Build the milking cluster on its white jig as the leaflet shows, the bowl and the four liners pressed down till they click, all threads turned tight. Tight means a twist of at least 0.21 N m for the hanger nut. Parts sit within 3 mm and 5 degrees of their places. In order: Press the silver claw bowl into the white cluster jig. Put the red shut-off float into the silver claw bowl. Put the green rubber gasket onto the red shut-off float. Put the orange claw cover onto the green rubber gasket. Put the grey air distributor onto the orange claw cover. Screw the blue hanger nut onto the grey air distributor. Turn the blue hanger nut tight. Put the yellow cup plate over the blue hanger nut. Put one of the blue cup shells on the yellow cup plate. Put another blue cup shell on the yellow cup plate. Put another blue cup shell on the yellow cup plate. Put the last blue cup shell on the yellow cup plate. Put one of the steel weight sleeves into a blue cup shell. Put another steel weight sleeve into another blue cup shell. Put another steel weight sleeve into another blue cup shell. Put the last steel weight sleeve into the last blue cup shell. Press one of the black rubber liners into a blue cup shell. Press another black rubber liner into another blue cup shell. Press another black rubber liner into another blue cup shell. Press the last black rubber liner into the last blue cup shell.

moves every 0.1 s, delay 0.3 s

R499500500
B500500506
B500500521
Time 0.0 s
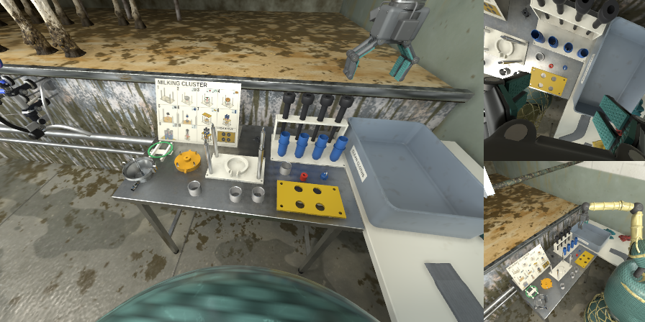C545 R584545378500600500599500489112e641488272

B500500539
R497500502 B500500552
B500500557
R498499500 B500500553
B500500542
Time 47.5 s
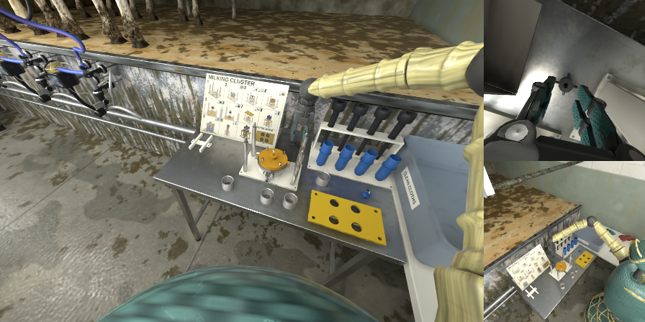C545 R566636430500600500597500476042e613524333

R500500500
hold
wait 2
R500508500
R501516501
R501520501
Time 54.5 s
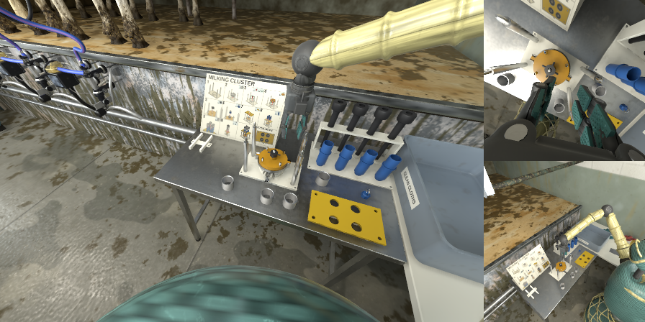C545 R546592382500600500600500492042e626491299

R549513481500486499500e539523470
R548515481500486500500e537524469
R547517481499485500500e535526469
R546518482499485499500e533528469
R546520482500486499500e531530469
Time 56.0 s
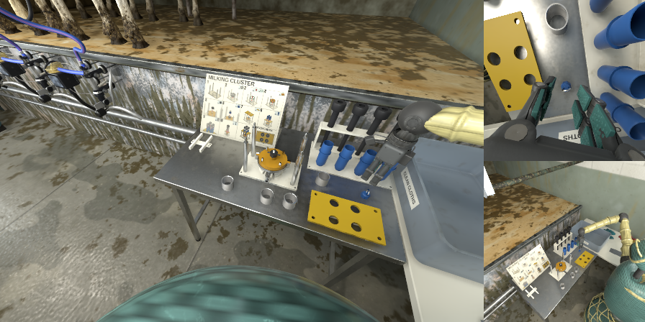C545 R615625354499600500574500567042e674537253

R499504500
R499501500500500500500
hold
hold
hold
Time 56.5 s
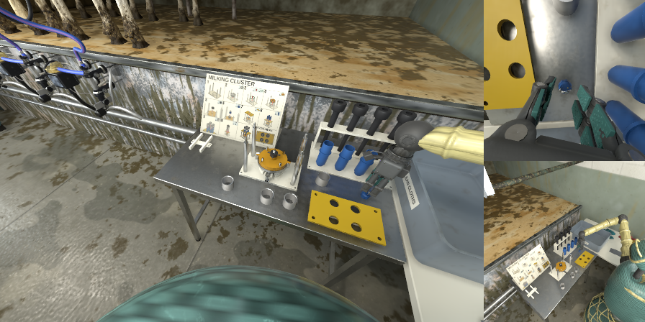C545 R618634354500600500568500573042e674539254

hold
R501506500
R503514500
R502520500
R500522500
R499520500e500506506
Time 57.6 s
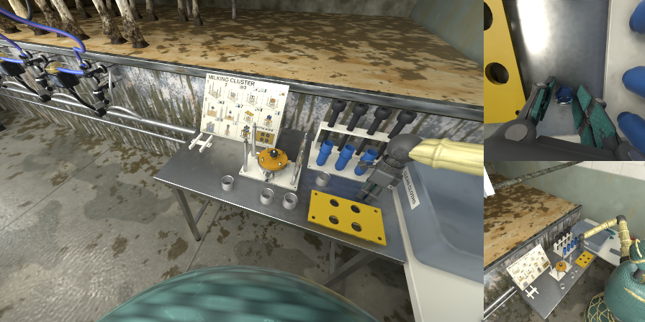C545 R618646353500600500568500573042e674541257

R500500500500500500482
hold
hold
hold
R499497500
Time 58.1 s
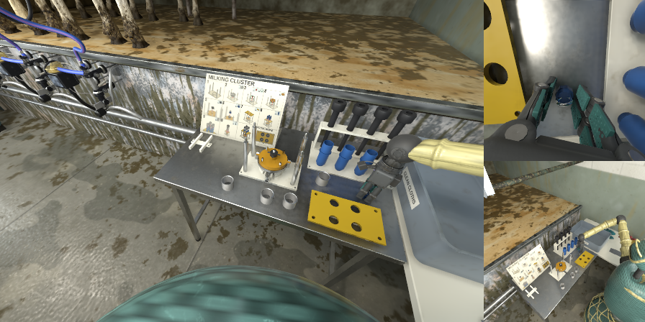C545 R618646354500600500568500573029e674541257

R499489500500498500492
R498478500500497500500
R493465502500493500500
R486457505500489500500e497486499
R478455509500487500500e493480507
R471457511500487500500e488475516
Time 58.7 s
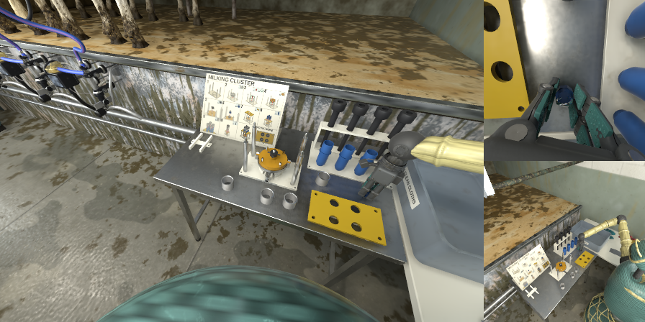C545 R618639354500600500565500576029e673539255

R466462512499487499500e485473523
R462464514500487500500
R459468515500486500500
R458471516500486500500
R456473516500487501500e477475529
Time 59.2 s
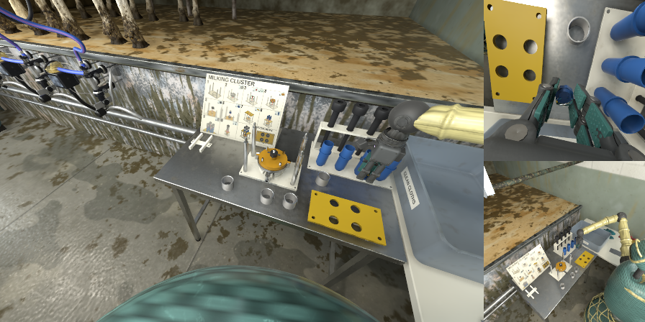C545 R604617359501600500546500589029e667526264

R456475516500487501500e476479530
R456477517500487500500e475480531
R455478517500487500500
R454478517500486501500
R454478517500486501500e471484529
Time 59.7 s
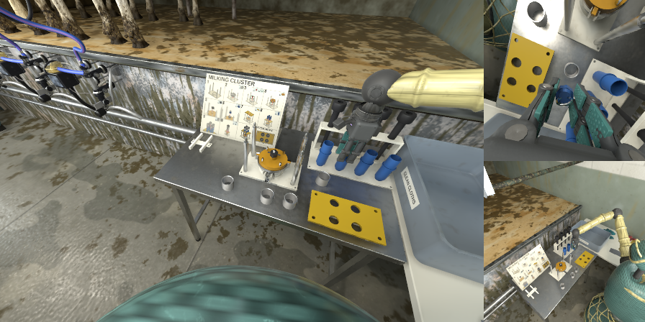C545 R581602368501600500522500598029e654512281

R454481518500487501500e470487530
R453486518500487500500e469489531
R451490519501487500500e467491532
R450496518501486500500e466494533
R454508517500486501500e468501534
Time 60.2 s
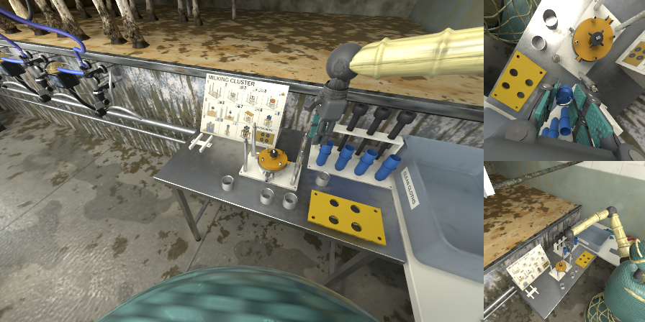C545 R557591378500600499497501600029e638503298

R459522516500487501500e471508534
R470535512501488501500e479515530
R481540507501488500500e487518524
R491534503501491501500
R497524501501494501500
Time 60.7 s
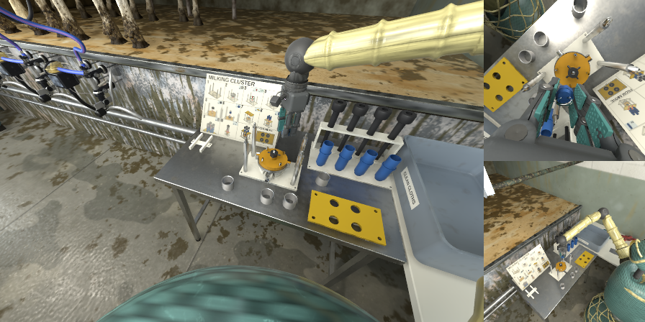C545 R533596387500600499472501596029e621504316

R500513500500497500500
R501505499
R500501499500499500500
hold
hold
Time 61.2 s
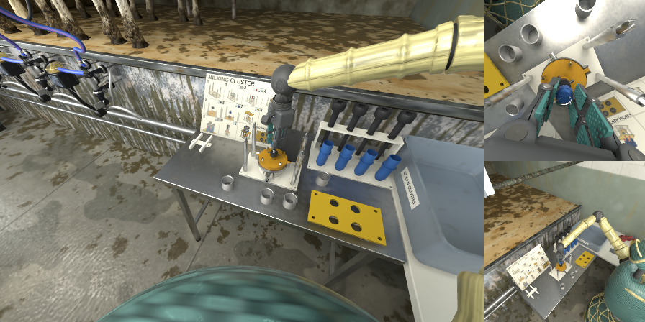C545 R529609389500600500460500592029e619509321

hold
R500507501
R501514501
R501515501
R500511500
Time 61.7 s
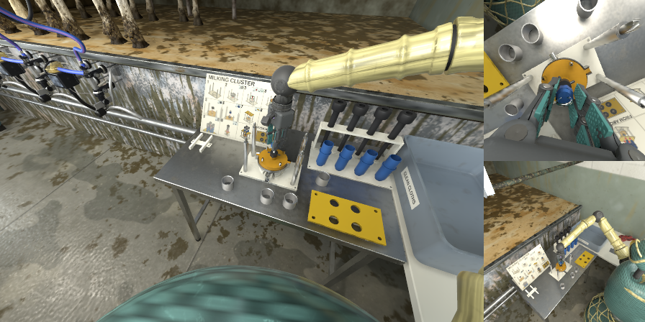C545 R529609388500600500460500591029e619510321

R500508499e502507503
R500507500e502506503
hold
hold
hold
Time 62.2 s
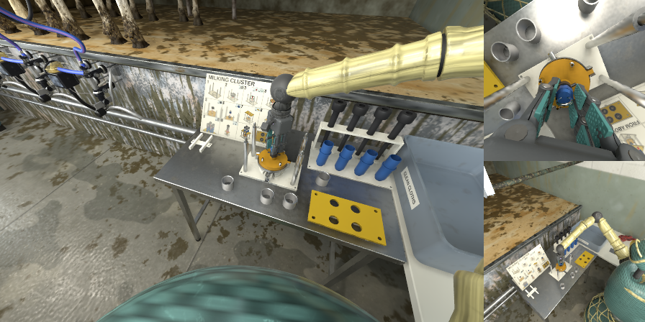C545 R529616389500600500460500592029e620513323

R500501500500522500500
R500501500500544500500e490485497
R500501500500553500500
R500501500500553500500e486481496
R500501500500553500500
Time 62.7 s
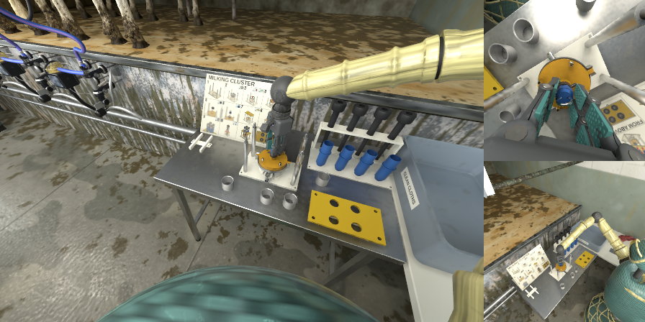C545 R529617389500600500480500598029e617510323

R500501500500554500500e482478496
R500501500500553500500
R500501500500553500500e478477495
R500501500500553500500
R500501500500553500500e474477494
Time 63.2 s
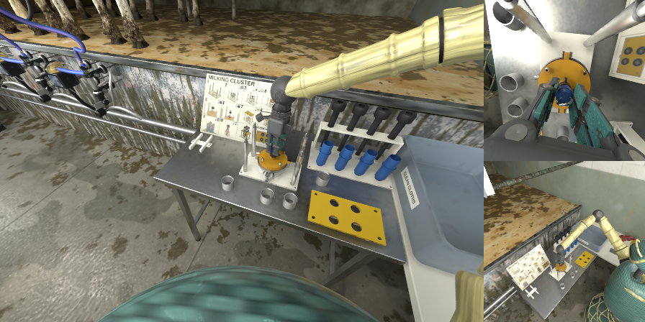C545 R529617389500600500570500571029e608498321

R500501500500553500500
R500501500500553500500e469477494
R500501500500553500500
R500500500500553500500e465478493
R501500500500553500500
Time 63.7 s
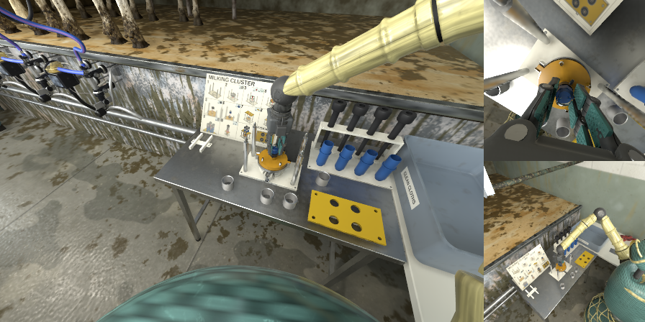C545 R529617389500600500598500481029e593486318

R501500500500553500500e461481493
R501500500500553499500
R501500500500553499500e457485493
R501500500500553499500
R501500500500552499500e456489493
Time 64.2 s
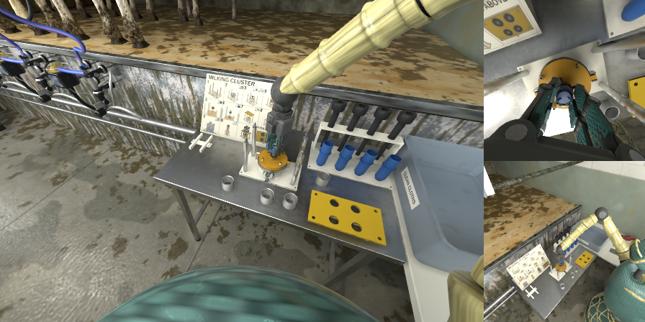C545 R529617389499600500538500408029e573475314

R501500500500553499500
R501500500500553499500
R501500500499553499500e455495494
R501500500499549499500
R502500500500531499500
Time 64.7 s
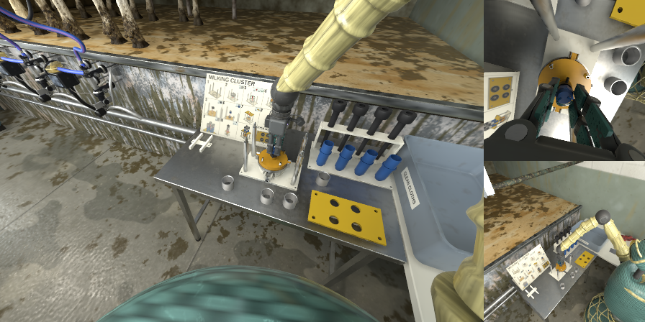C545 R529617389500600500444500417029e550470311

R502500500500512499500
hold
hold
R500500500500500500500
hold
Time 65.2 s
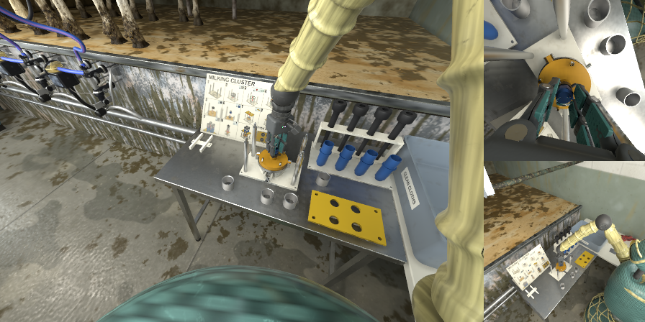C545 R529617389500600500408500461029e539469310

hold
hold
R500500500500500500500
hold
hold
hold
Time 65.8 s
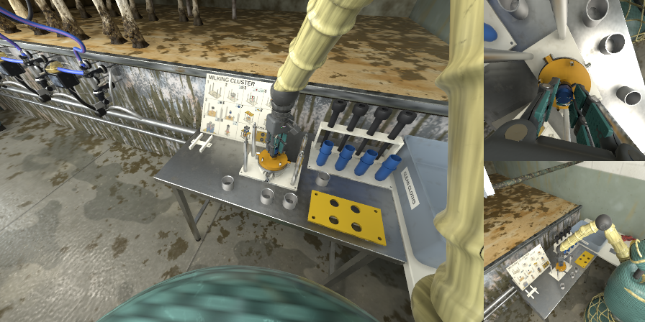C545 R529617389500600500407500462029e539469310

R500500500500499500510
hold
hold
R500499499500484500500
R500499499499463499500
R501500500499450500500e540503507
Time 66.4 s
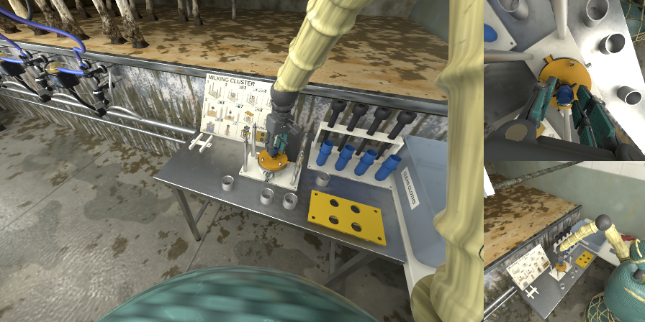C545 R529617389500600500407500462039e539469309

R501501500500447500500e547505507
R500501500500447500500
R499500500500448500500e543509507
R499499500500448500500
R500500500500448500500e544513507
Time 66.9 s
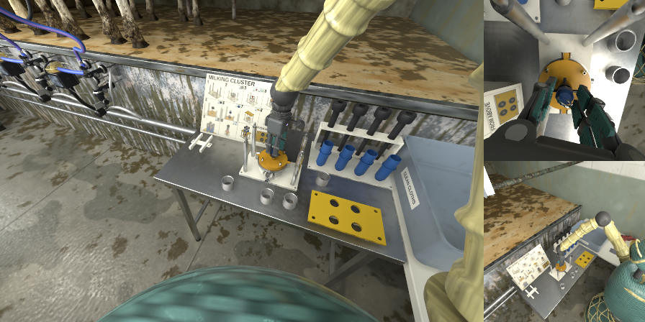C545 R529617389501600500458500409039e557471312

R500500500500448500500
R500501500499447500500
R499500500499447500500e542520508
R499500500500448501500
R500500500500448501500e538523506
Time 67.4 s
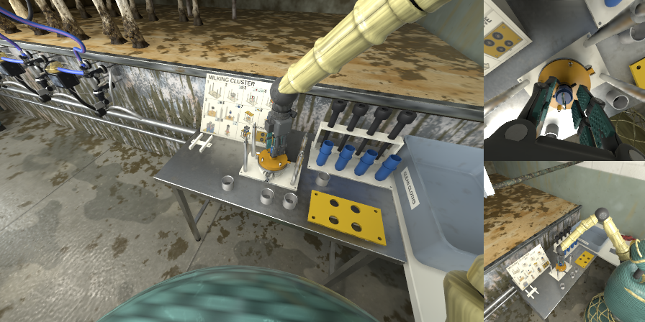C545 R529617389501600501552500415039e580478316

R500500499500448500500
R499500499500447500500e532525507
R499500500500447500500
R500501500500448500500e527525507
R500501500500448500500
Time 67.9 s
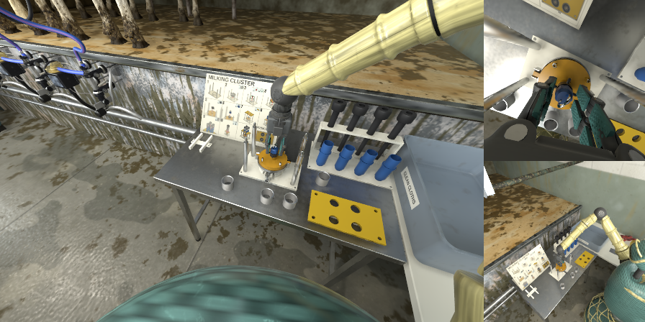C545 R529617389500600500600500496039e599490319

R499500500500447500500e523525505
R499500500500447500500
R500500500500447500500e519524505
R500500500500448500500
R499500499500448500500e514520504
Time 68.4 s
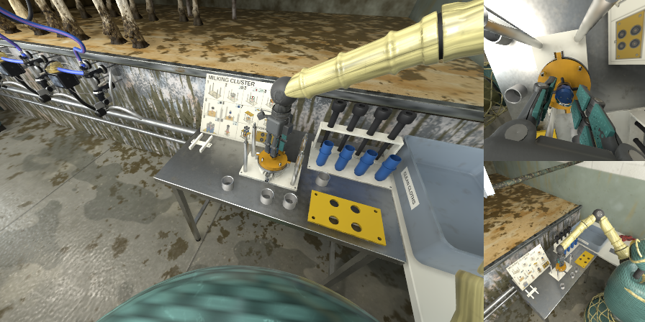C545 R529617389500600500567500575039e610501321

R499500500500447500500
R499500500500447500500e512520504
R500500500500447500500
R500500500500447500500e510518503
R499500500500447500500
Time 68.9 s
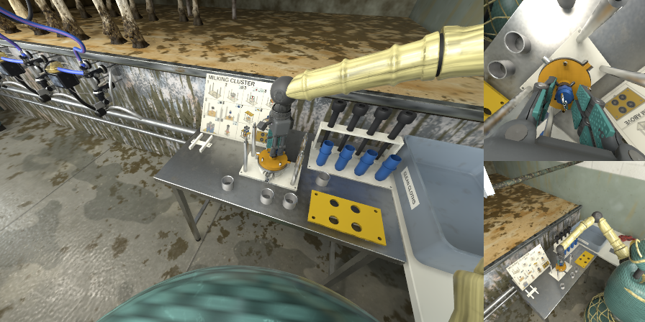C545 R529617389500600500465500594039e620514324

R499500499500448500500e509517503
R500500500500447500500
R500501500500447500500e508516502
R499500500500448500500
R500500499500461500500e505511501
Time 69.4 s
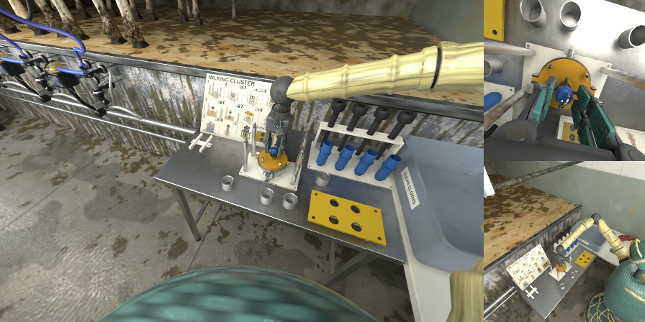C545 R529617389500600500403500524039e625523325

R500499500500482500500
hold
hold
R499500500500500500485
hold
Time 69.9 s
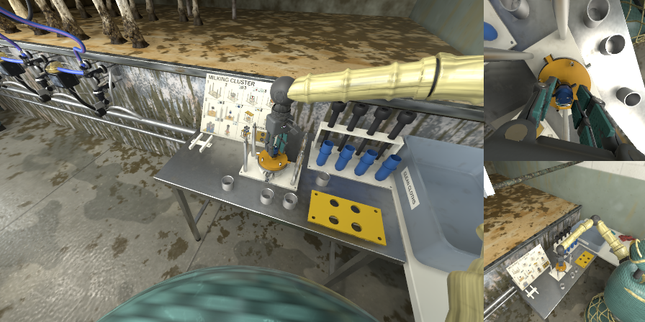C545 R529617389500600500408500460039e626527326

hold
hold
hold
R500500499500514500492
R500500499500535500500e496491499
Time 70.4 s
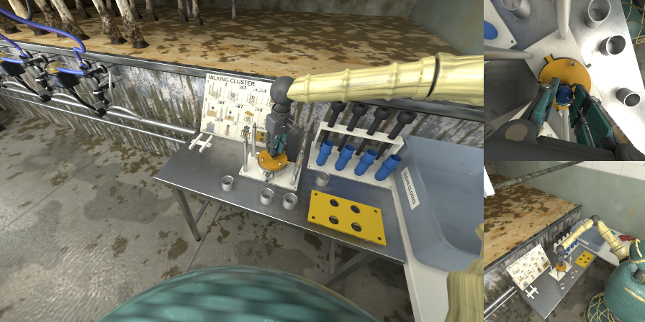C545 R529617389500600500408500460029e626527326

R500500499500549500500
R500500499500553500500e494487498
R499500499500553500500
R499500499500553500500e492486498
R499500499500553500500
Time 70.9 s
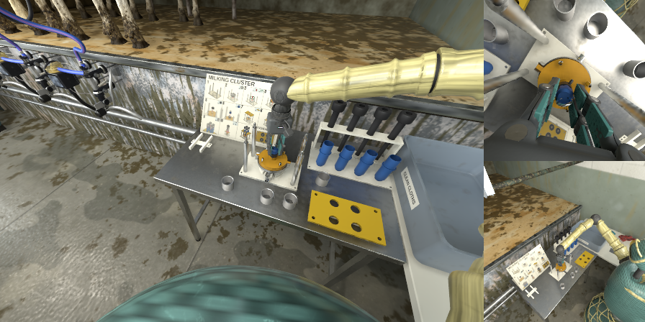C545 R529617389500600500402500521029e624522325

R500500499500553500500e491484497
R500500499500553500500
R500500500500553500500e489482497
R499500500500553500500
R499500500500553500500e487481496
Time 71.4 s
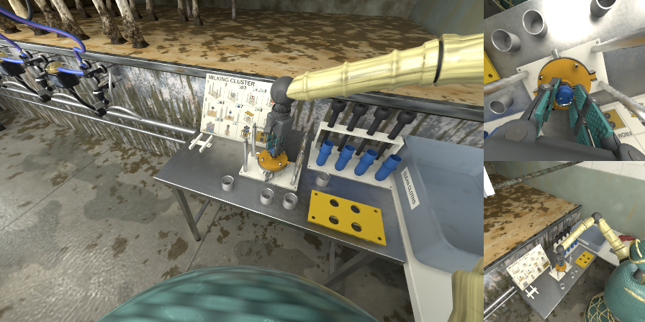C545 R529617389500600500463500593029e619513323

R499500500500553500500
R500500500500553500500e484479496
R500500500500553500500
R500500500500553500500e481478495
R500500500500553500500
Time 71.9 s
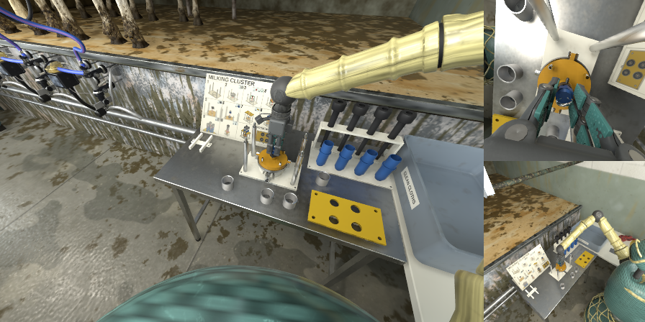C545 R529617389500600500557500582029e612502322

R500500500500553500500e476477494
R500500500500553500500
R500500500500553500500e471477494
R500500500500553500500
R500500500500553500500e466478494
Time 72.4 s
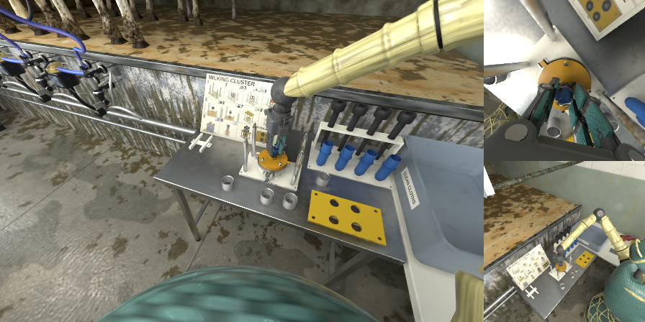C545 R529617389499600501600501499029e599490319

R500500500500553500500
R500499500500553500500e462480493
R501499500500553499500
R501499500500553499500e459483493
R501499500500553499500
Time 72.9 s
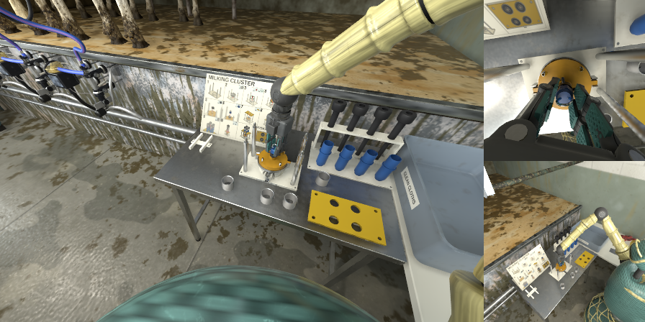C545 R529617389500600500554501416029e581478316

R501499500500553500500
R501499500500552499500e457490493
R501499500499553499500
R501499500500553499500
R501499499500552499500e454495493
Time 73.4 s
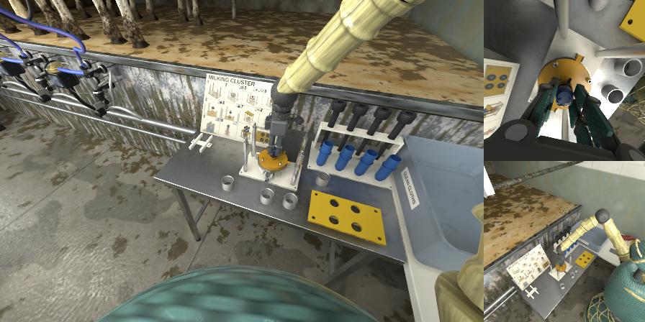C545 R529617389500600500460500408029e559471312

R501499500499539499500
R501499500499518499500
R502499500500504499500
hold
R500500500500500500500
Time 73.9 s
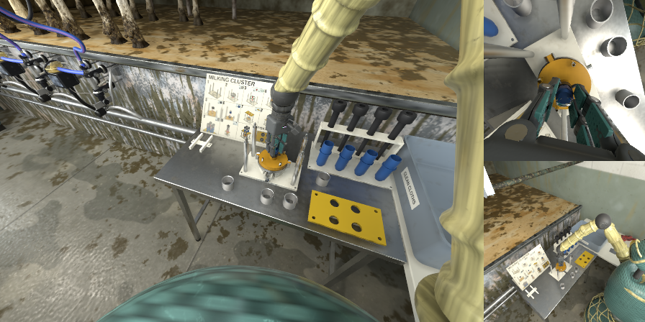C545 R529618389500600500408500460029e541469310

hold
hold
hold
hold
R500500500500500500500
hold
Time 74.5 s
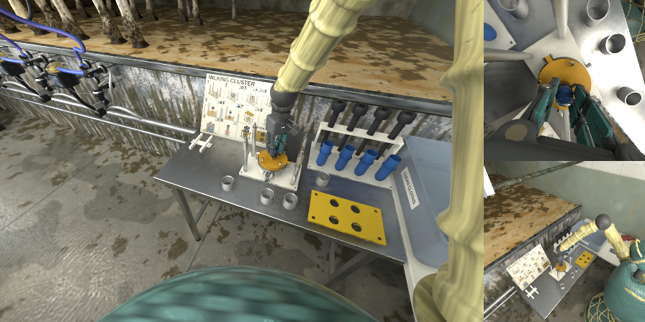C545 R529618389500600500408500461029e541469310

hold
hold
R500500500500499500510
hold
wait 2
R499500499500492500500
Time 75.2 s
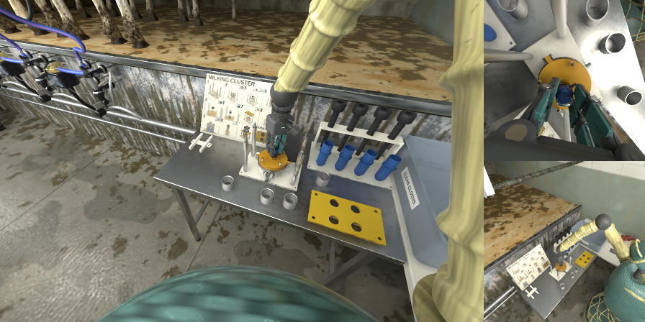C545 R529618389500600500407500462038e541469310

R500499499499472499500
R501499499499455499500e535502505
R501500500500448500500
R501500500500447501500
R500499500500448500500e545509507
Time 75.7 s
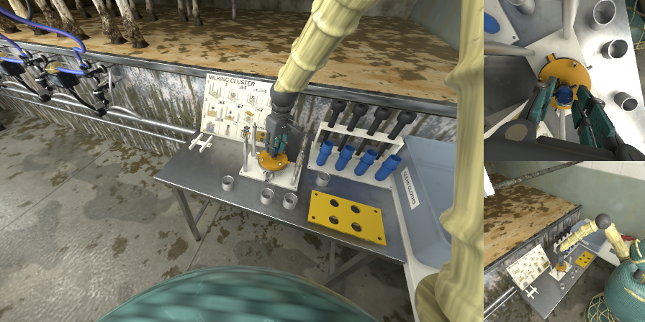C545 R529617389501600500421500439039e548470311

R499500500500447500500
R500501500500447500500
R500500500500448500500e542516507
R499500499500447500500
R500500500500447500500
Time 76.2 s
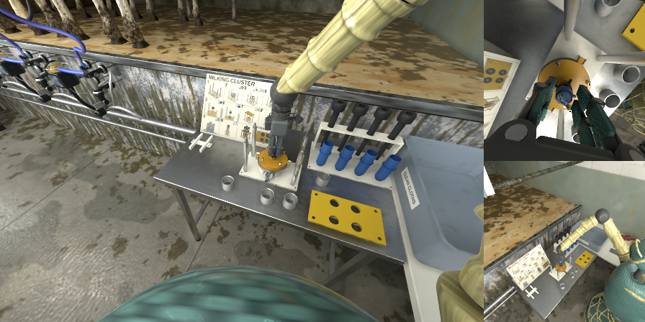C545 R529617389501600500508500400039e571475314

R500500500499448500500e540522508
R499500500499448500500
R500500500500447500500e536525507
R499500500500447501500
R499500500500447500500e530525506
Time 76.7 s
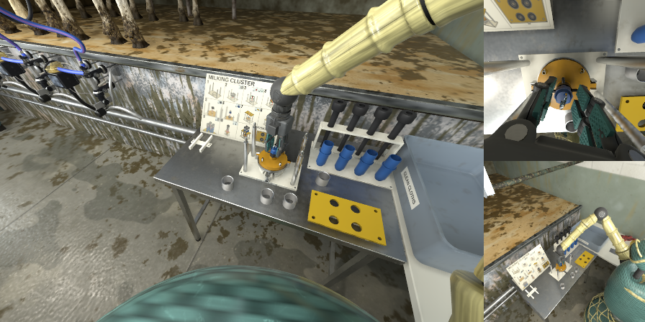C545 R529617389500600500587500451039e592485318

R500500500500447500500
R500501500500448500500e525524506
R500500500500448500500
R499500500500447500500e520523505
R499500500500447500500
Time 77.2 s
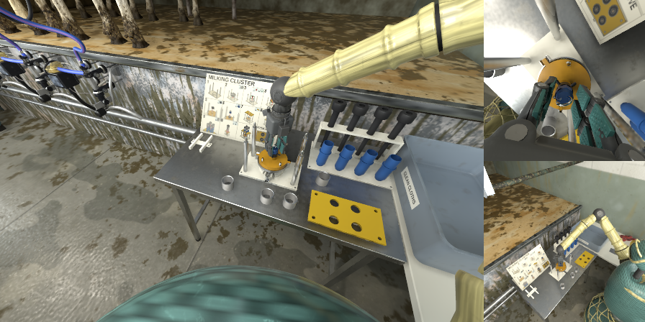C545 R529617389500600500589500545039e608498321

R500500499500447500500e517522504
R499500499500447500500
R499501500500448500500e513521504
R499500500500447500500
R500500500500447500500e512519503
